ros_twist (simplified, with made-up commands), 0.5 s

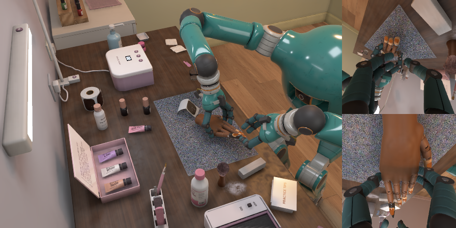R 521 -108 46, -3 27 -96, -99 -11 0, 69, tips 0 -44 145, 12 41 146, -12 44 146. L 533 12 115, 5 -71 -70, 90 34 -28, 21, tips 0 20 145, 12 -19 147, -12 -18 146. Camera 1111 417 818, -44 -60 -67, -77 63 -5

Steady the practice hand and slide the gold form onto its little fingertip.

right_twist: {linear: {x: 0.005, y: 0.006, z: 0.003}, angular: {x: -0.03, y: 0.00, z: -0.29}}
right_gripper: {position: 0.054}
right_thumb: {thumb_x: 0.000, thumb_y: 0.000, thumb_z: 0.000}
right_index: {index_x: 0.000, index_y: 0.000, index_z: 0.000}
right_middle: {middle_x: 0.000, middle_y: 0.000, middle_z: 0.000}
left_twist: {linear: {x: 0.010, y: 0.091, z: 0.094}, angular: {x: -0.04, y: -0.54, z: -0.40}}
left_gripper: {position: 0.032}
left_thumb: {thumb_x: 0.000, thumb_y: 0.009, thumb_z: 0.000}
left_index: {index_x: 0.000, index_y: -0.009, index_z: 0.000}
left_middle: {middle_x: 0.000, middle_y: -0.012, middle_z: 0.000}
